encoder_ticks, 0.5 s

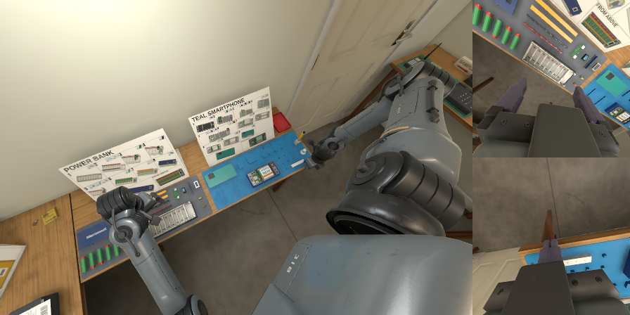R joints 10 86 -91 95 -9 -9 -63, 97 -555 12, 0 0 -100, 43 90 0, 3. L joints 17 -7 -16 94 -6 -112 23, 495 87 221, 0 0 -100, 0 -100 0, 94. Torso joints 594. Base. Head -52 66. Camera 197 -47 902, 25 -32 -91, -79 -62 0
2167,3023,1014,3127,1940,1945,1334,3,2241,1964,1866,3115,1982,771,2308,94,594,0,0,2048,1458,2799

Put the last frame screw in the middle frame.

2179,3056,1028,3183,1912,1924,1342,5,2241,1964,1867,3115,1982,771,2307,94,594,0,0,2048,1458,2799
